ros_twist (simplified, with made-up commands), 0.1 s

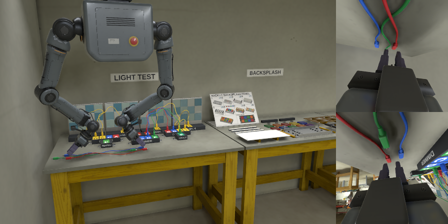R 203 -164 42, -8 -62 -78, 99 -13 0, 22. L 245 280 42, 4 70 -71, -100 6 0, 22. Base. Camera -1308 265 595, 91 -37 -21, -38 -93 -2

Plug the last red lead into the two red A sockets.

right_twist: {linear: {x: -0.027, y: -0.005, z: -0.009}, angular: {x: -0.12, y: 0.03, z: 0.13}}
right_gripper: {position: 0.022}
left_twist: {linear: {x: -0.016, y: 0.016, z: -0.009}, angular: {x: 0.12, y: -0.01, z: -0.11}}
left_gripper: {position: 0.022}
cmd_vel: {linear: {x: 0.000, y: 0.000}, angular: {z: 0.00}}
